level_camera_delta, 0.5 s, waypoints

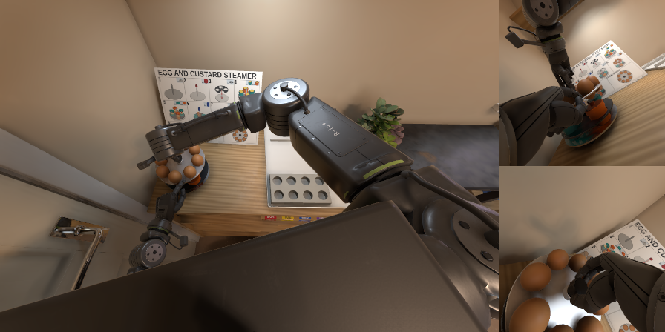R -260 496 324, 0 100 1, -50 0 87, 24, tips 11 21 104, 21 57 105, 5 58 105, -9 36 47, -18 35 43. L -235 565 201, 15 77 62, 10 62 -78, 0, tips 28 -65 79, 24 -92 102, 4 -33 53, -8 -32 50, -19 -32 46. Base. Head -15 60. Camera 632, 0 87 50, 100 0 0

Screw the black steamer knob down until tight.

R500502500500500500507t499496500i501503500m500504500r500500500l500500500 L500503500499500500500t500500500i499509503m500500500r500500500l500500500 B500500500
